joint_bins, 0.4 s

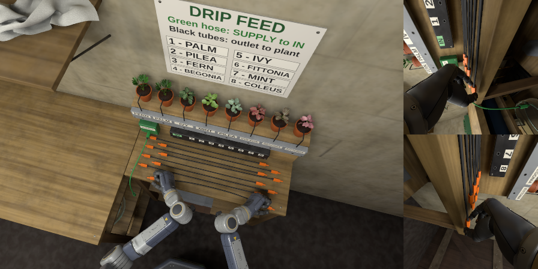R joints 21 28 -50 83 -40 -83 11, 563 -280 794, 1 -80 -60, 100 -3 6, 10, tips 15 29 124, 15 64 126, 6 43 74, -10 40 66, -21 39 60. L joints 6 30 -45 79 -43 -90 16, 561 208 795, 3 80 -60, -100 -2 -7, 10, tips 15 -29 124, 15 -64 126, 6 -44 75, -10 -41 66, -21 -39 59. Torso joints 498. Base. Camera 345 -47 1985, 36 9 -93, 25 -97 1

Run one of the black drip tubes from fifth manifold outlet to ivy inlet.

145 96 112 132 61 158 186 25 128 128 128 128 128 128 128 128 128 128 128 128 128 128 128 138 102 111 131 72 146 183 26 128 128 128 128 128 128 128 128 128 128 128 128 128 128 128 128 128 128 128
